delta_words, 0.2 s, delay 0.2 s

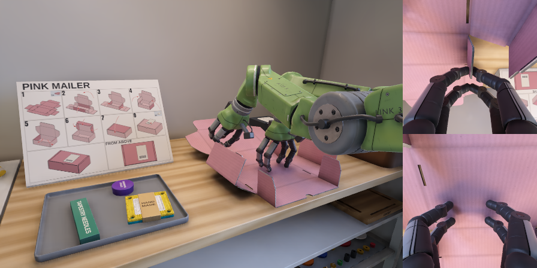R 251 334 775, -5 100 6, -88 -1 -47, 60, tips 18 -38 146, 18 38 146, -18 38 147, -18 -38 147. L 65 267 786, -34 83 44, -86 -8 -51, 0, tips 18 6 146, 18 -7 146, -18 -5 145, -18 5 145. Base. Camera 353, 1 29 96, 100 -3 0

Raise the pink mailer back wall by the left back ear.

R right 1 down 14 near 1 tipaway 1 open 10t499499501i500509502m500500500r500500500 L right 18 up 7 near 32 tipaway 2 ccw 3 tipleft 5t500483491i500523486m500521487r500478487 B500500500
